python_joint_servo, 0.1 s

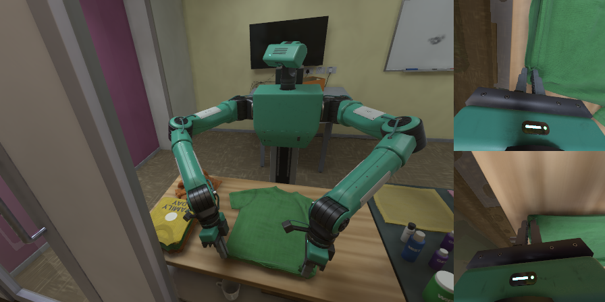R joints 93 28 -109 67 -69 59 -58, 759 -149 828, 13 31 -94, -99 0 -14, 7. L joints 99 19 -117 66 -69 59 128, 760 105 833, 14 -18 -97, -99 4 -15, 11. Torso joints 542. Base. Camera 1183 34 1458, -83 -28 -48, -28 96 -7
right.servo_j([1.630, 0.484, -1.895, 1.178, -1.212, 1.023, -1.010])
right.gripper.move(0.007)
left.servo_j([1.719, 0.337, -2.042, 1.153, -1.212, 1.021, 2.233])
left.gripper.move(0.011)
torso.move(0.542)
base.move(0.000, 0.000, 0.000)

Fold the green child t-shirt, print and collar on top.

right.servo_j([1.626, 0.479, -1.891, 1.162, -1.208, 1.028, -1.020])
right.gripper.move(0.022)
left.servo_j([1.722, 0.333, -2.047, 1.148, -1.215, 1.025, 2.242])
left.gripper.move(0.026)
